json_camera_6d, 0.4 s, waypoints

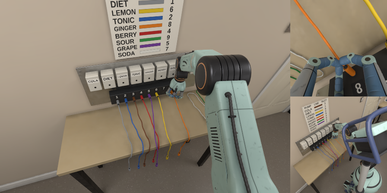R 189 1 868, -2 65 76, -60 -61 51, 0, tips 0 -1 132, 10 4 132, -7 6 132. Base. Camera 1515, 0 -72 -69
{"arm": {"position": [0.189, 0.001, 0.868], "rotation": [-0.797, 0.443, -0.409, -0.603, -0.612, 0.512], "gripper": 0.000, "thumb": [0.000, -0.001, 0.132], "index": [0.010, 0.004, 0.132], "middle": [-0.007, 0.006, 0.132]}, "base": [0.000, 0.000, 0.000]}

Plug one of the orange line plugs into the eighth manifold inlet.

{"arm": {"position": [0.187, -0.003, 0.873], "rotation": [-0.801, 0.463, -0.379, -0.596, -0.675, 0.435], "gripper": 0.018, "thumb": [0.000, 0.019, 0.114], "index": [-0.014, -0.008, 0.108], "middle": [0.015, -0.009, 0.107]}, "base": [0.000, 0.000, 0.000]}
